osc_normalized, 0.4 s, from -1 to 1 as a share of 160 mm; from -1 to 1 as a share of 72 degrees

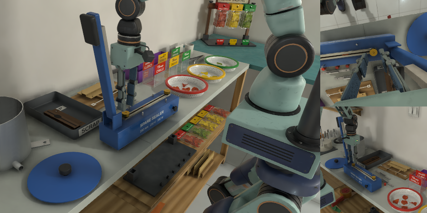R 411 181 913, 0 5 -100, -10 99 5, 35. Base. Camera -65 735 1307, 47 -74 -49, -82 -57 7

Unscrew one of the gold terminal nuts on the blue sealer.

[0.000, -0.001, -0.040, 0.007, -0.004, 0.000, 0.50, 0.000, 0.000, 0.000]
